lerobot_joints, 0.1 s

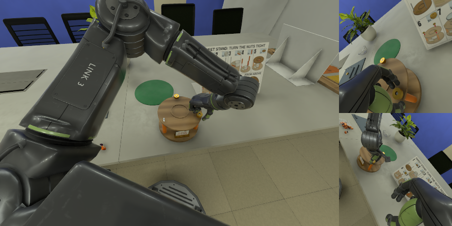R joints 130 67 -97 89 -54 89 151, 423 -320 345, -2 -1 -100, 51 86 -2, 36, tips 15 21 125, 23 72 125, 6 73 125, -10 40 66, -22 39 60. L joints 118 0 -114 100 93 -94 143, 429 7 131, -2 1 -100, -63 -77 1, 36, tips 15 -21 124, 24 -72 125, 6 -72 125, -10 -40 66, -22 -39 59. Torso joints 297. Base. Head 20 50. Camera 94 24 511, 60 22 -77, 34 -94 0
{"right_j1.pos": 129.9, "right_j2.pos": 67.1, "right_j3.pos": -97.1, "right_j4.pos": 89.5, "right_j5.pos": -54.4, "right_j6.pos": 89.1, "right_j7.pos": 151.4, "right_grip.pos": 38, "right_thumb_x.pos": 15.1, "right_thumb_y.pos": 21.2, "right_thumb_z.pos": 124.6, "right_index_x.pos": 23.1, "right_index_y.pos": 72.0, "right_index_z.pos": 125.2, "right_middle_x.pos": 5.8, "right_middle_y.pos": 72.6, "right_middle_z.pos": 125.2, "right_ring_x.pos": -9.7, "right_ring_y.pos": 40.0, "right_ring_z.pos": 65.9, "right_little_x.pos": -21.5, "right_little_y.pos": 38.7, "right_little_z.pos": 59.7, "left_j1.pos": 117.9, "left_j2.pos": 0.4, "left_j3.pos": -114.0, "left_j4.pos": 100.0, "left_j5.pos": 93.4, "left_j6.pos": -93.6, "left_j7.pos": 142.5, "left_grip.pos": 38, "left_thumb_x.pos": 15.4, "left_thumb_y.pos": -21.0, "left_thumb_z.pos": 124.4, "left_index_x.pos": 23.9, "left_index_y.pos": -72.2, "left_index_z.pos": 125.1, "left_middle_x.pos": 5.9, "left_middle_y.pos": -72.5, "left_middle_z.pos": 125.4, "left_ring_x.pos": -9.6, "left_ring_y.pos": -39.9, "left_ring_z.pos": 66.2, "left_little_x.pos": -21.6, "left_little_y.pos": -39.4, "left_little_z.pos": 59.1, "t1.pos": 297.5, "forward.pos": 0.0, "left.pos": 0.0, "turn_left.pos": 0.0, "pan.pos": 20.1, "tilt.pos": 50.4}

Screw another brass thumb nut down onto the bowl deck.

{"right_j1.pos": 129.9, "right_j2.pos": 67.1, "right_j3.pos": -97.1, "right_j4.pos": 89.5, "right_j5.pos": -54.4, "right_j6.pos": 89.1, "right_j7.pos": 151.5, "right_grip.pos": 38, "right_thumb_x.pos": 15.3, "right_thumb_y.pos": 21.4, "right_thumb_z.pos": 124.8, "right_index_x.pos": 23.2, "right_index_y.pos": 71.9, "right_index_z.pos": 125.2, "right_middle_x.pos": 5.8, "right_middle_y.pos": 72.7, "right_middle_z.pos": 125.2, "right_ring_x.pos": -9.7, "right_ring_y.pos": 40.0, "right_ring_z.pos": 65.0, "right_little_x.pos": -21.3, "right_little_y.pos": 38.6, "right_little_z.pos": 59.7, "left_j1.pos": 117.9, "left_j2.pos": 0.5, "left_j3.pos": -113.9, "left_j4.pos": 100.4, "left_j5.pos": 93.0, "left_j6.pos": -93.3, "left_j7.pos": 141.9, "left_grip.pos": 29, "left_thumb_x.pos": 15.3, "left_thumb_y.pos": -25.2, "left_thumb_z.pos": 124.3, "left_index_x.pos": 23.8, "left_index_y.pos": -68.8, "left_index_z.pos": 125.9, "left_middle_x.pos": 5.9, "left_middle_y.pos": -68.3, "left_middle_z.pos": 125.4, "left_ring_x.pos": -9.7, "left_ring_y.pos": -39.9, "left_ring_z.pos": 66.2, "left_little_x.pos": -21.4, "left_little_y.pos": -39.5, "left_little_z.pos": 59.2, "t1.pos": 297.5, "forward.pos": 0.0, "left.pos": 0.1, "turn_left.pos": 0.0, "pan.pos": 20.1, "tilt.pos": 50.3}
